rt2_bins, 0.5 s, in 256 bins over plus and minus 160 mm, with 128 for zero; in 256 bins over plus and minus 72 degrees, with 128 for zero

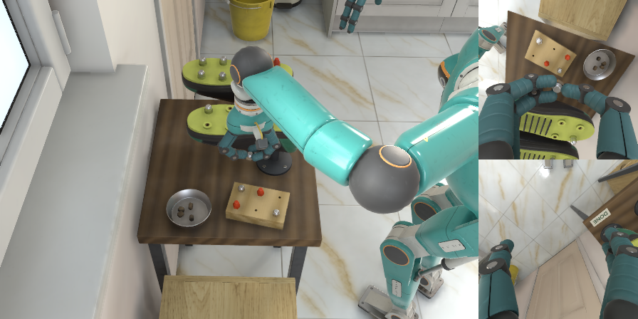R 420 -16 260, 0 0 -100, 0 100 0, 126, tips 0 -75 146, 12 74 147, -12 74 147. L 367 486 194, 0 0 -100, 59 81 0, 5, tips 0 13 129, 12 -10 131, -12 -8 131. Base. Camera -38 994 971, 41 -48 -77, -76 -65 1

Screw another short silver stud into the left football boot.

0 128 128 128 128 128 128 0 128 128 128 128 128 128 128 128 128 210 113 130 128 127 226 255 128 128 128 128 128 128 128 128 128 128 128 128
